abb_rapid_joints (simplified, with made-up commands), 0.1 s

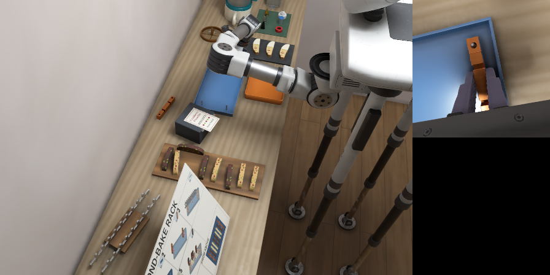R joints -3 101 102 112 106 81 -108, 608 -365 885, 37 -2 -93, -7 -100 -1, 16. Torso joints 641. Base. Camera 465 1083 2107, 10 -62 -77, -98 -18 2
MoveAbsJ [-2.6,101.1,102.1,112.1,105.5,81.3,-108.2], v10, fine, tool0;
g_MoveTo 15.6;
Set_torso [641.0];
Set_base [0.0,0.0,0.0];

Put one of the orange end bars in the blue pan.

g_MoveTo 25.6;
Set_base [-0.1,0.1,0.0];
